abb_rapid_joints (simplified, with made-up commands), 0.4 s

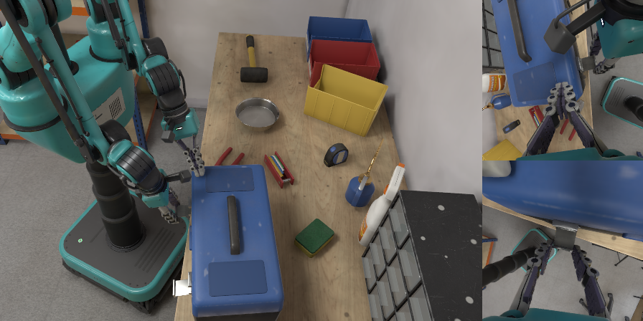R joints 13 44 162 16 86 -43, 498 -211 112, 12 26 -96, 51 -85 -17, 41. L joints -34 32 145 -7 64 -26, 531 -126 217, 43 -15 -89, -81 -49 -31, 0. Torso joints 437. Camera 909 -703 1046, -27 60 -76, 89 45 4
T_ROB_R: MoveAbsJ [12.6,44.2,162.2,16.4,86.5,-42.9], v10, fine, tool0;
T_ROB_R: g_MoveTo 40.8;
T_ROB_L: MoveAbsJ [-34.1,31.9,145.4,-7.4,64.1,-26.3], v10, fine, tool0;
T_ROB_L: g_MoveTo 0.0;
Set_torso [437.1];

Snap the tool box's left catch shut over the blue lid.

T_ROB_R: MoveAbsJ [12.2,38.9,156.7,16.9,86.8,-43.5], v80, fine, tool0;
T_ROB_R: g_MoveTo 36.2;
T_ROB_L: MoveAbsJ [-33.8,33.5,146.4,-7.3,64.4,-26.5], v20, fine, tool0;
